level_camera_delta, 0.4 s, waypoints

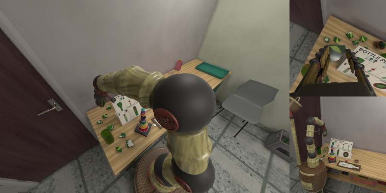R -313 531 482, -37 86 34, 42 -17 89, 44. Base. Camera 891, 0 70 71, 100 0 0

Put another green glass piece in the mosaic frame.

R639466537502518493495 B500500500
